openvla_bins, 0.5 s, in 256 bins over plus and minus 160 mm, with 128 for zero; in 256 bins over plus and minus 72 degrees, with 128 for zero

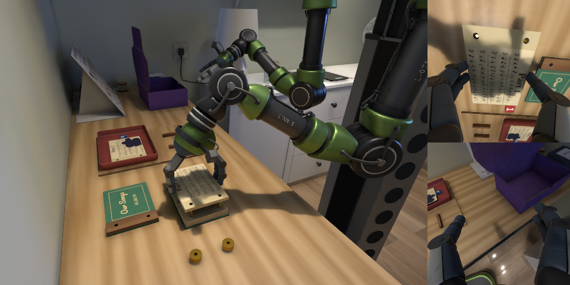R -50 -283 1062, -82 47 34, 10 -48 87, 120, tips 0 -69 146, 12 68 147, -12 68 147. L -42 95 588, -2 88 48, -91 18 -37, 96, tips 0 56 146, 12 -57 147, -12 -57 147. Base. Camera 423, 2 -88 -47

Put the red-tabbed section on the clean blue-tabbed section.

128 128 128 128 128 128 242 128 128 128 128 128 128 128 128 128 128 144 137 128 128 128 165 128 128 128 128 128 128 128 128 128 128 128 128
